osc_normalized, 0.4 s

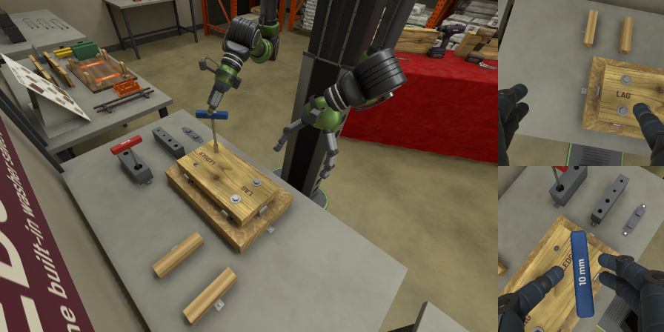R 459 -111 1116, 29 -35 -89, -76 -64 0, 39, tips 0 -28 146, 12 28 147, -12 28 147. L 458 248 1132, 46 4 -89, 9 -100 0, 120, tips 0 70 145, 12 -68 147, -12 -68 147. Base. Camera 834 429 1525, -49 -47 -73, -71 71 2

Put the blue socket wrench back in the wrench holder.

[-0.004, 0.002, -0.073, 0.000, 0.000, 0.000, 0.57, 0.000, -0.005, -0.002, 0.000, 0.002, 0.000, 0.000, 0.002, 0.000, 0.000, 0.000, 0.000, 0.000, 0.000, 0.000, -0.91, 0.000, 0.000, 0.000, 0.000, 0.000, 0.000, 0.000, 0.000, 0.000, 0.000, 0.000, 0.000]
